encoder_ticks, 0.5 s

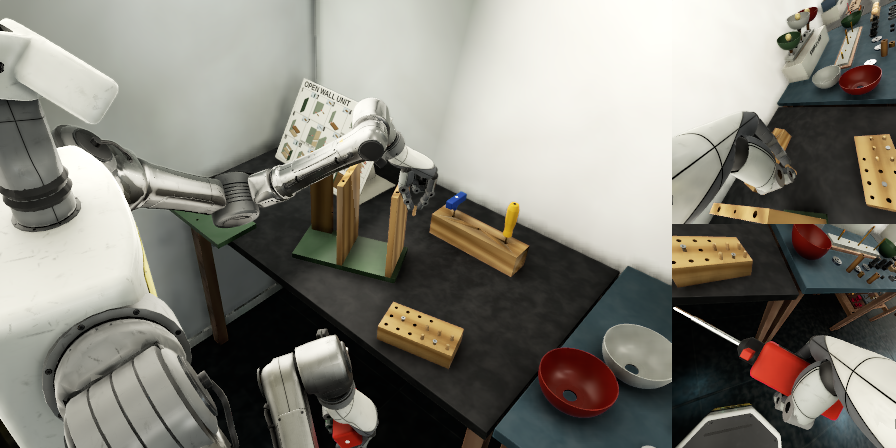R joints 15 27 -63 127 11 -110 107, 373 -86 827, -30 25 -92, 76 -52 -39, 0, tips 17 40 129, 24 57 132, 6 49 131, -11 58 130. L joints 43 26 -19 94 37 -86 11, 742 200 1041, 0 0 -100, -91 41 0, 0, tips 17 -41 134, 17 -61 135, 7 -47 74, -10 -45 66. Torso joints 822. Base. Camera 96 -550 1736, 40 68 -61, 87 -50 0
2215,2357,1336,3498,2177,798,3264,0,17,40,129,24,57,132,6,49,131,-11,58,130,2535,2349,1835,3122,2468,1073,2170,0,17,-41,134,17,-61,135,7,-47,74,-10,-45,66,822,0,0,2048

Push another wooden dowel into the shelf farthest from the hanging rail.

2215,2358,1335,3500,2176,798,3264,0,11,60,122,22,44,127,6,49,130,-11,55,129,2611,2412,1879,2952,2536,1121,2073,0,18,-44,133,18,-59,134,7,-47,75,-10,-45,66,822,0,0,2048
